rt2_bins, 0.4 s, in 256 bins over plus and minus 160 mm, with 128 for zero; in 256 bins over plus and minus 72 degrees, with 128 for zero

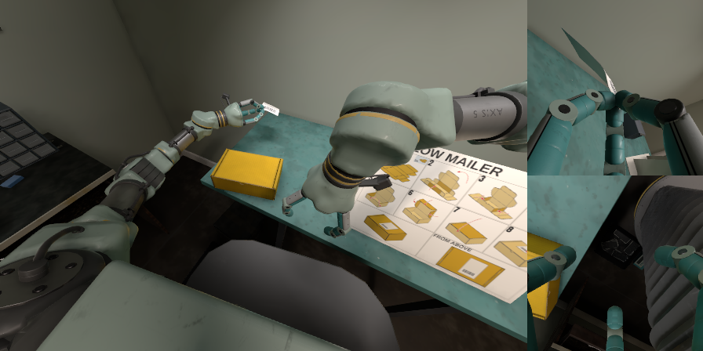R 323 -14 196, 10 9 -99, -99 14 -9, 84, tips 0 -50 147, 43 25 146, -43 25 146. L 739 240 176, 69 -72 -1, 1 -1 100, 0, tips 0 8 146, 6 -4 145, -5 -4 146. Base. Head 17 49. Camera 104 33 542, 62 19 -76, 30 -96 1

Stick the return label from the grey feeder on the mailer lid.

0 127 124 128 128 128 128 103 128 128 128 128 128 128 128 128 128 127 124 129 128 128 128 253 128 128 128 128 128 128 128 128 128 132 136 130 128 128
